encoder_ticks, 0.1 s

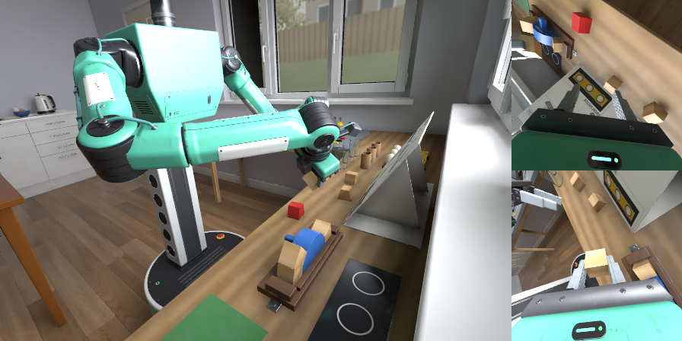R joints 63 24 -71 77 -80 77 -18, 612 -11 164, -26 56 -78, 82 -29 -49, 39. L joints 13 36 -19 116 -128 74 -128, 560 208 142, 43 -47 -77, -18 79 -59, 64. Torso joints 650. Base. Camera 867 -570 430, -59 72 -37, 79 61 -8
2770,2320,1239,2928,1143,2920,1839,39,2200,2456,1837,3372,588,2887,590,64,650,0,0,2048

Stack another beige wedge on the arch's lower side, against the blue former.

2777,2333,1223,2935,1094,2909,1772,29,2256,2454,1771,3348,522,2938,586,64,650,0,0,2048
